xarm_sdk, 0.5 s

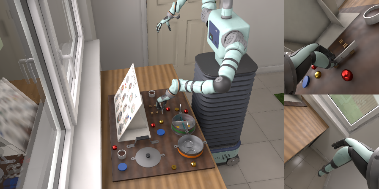R 333 -417 1059, 0 0 -100, 100 0 0, 81, tips 13 -10 103, 18 89 104, 3 90 105. L 489 274 842, 0 0 -100, -100 0 0, 0, tips 13 -33 105, 20 -45 105, 6 -45 106. Base. Camera 742 1561 1954, -8 -79 -61, -99 14 -4
right.set_servo_cartesian([333.0, -416.9, 1058.6, -179.8, -0.1, 90.0])
right.set_gripper_position(850)
right.move_thumb(12.6, -10.3, 103.3)
right.move_index(17.8, 89.0, 104.3)
right.move_middle(3.4, 89.6, 105.3)
left.set_servo_cartesian([488.6, 274.3, 841.8, 180.0, -0.1, -90.1])
left.set_gripper_position(0)
left.move_thumb(12.8, -32.6, 104.9)
left.move_index(20.4, -44.7, 105.4)
left.move_middle(5.6, -44.8, 105.7)
base.move(0.0, 0.0, 0.0)

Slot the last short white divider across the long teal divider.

right.set_servo_cartesian([332.8, -416.7, 1058.8, -179.9, -0.2, 90.0])
left.set_servo_cartesian([490.0, 214.6, 872.7, 180.0, -0.2, -90.0])
left.move_thumb(12.8, -38.9, 102.7)
left.move_index(19.4, -42.1, 104.2)
left.move_middle(5.6, -41.0, 104.4)
base.move(0.0, 0.1, 0.0)
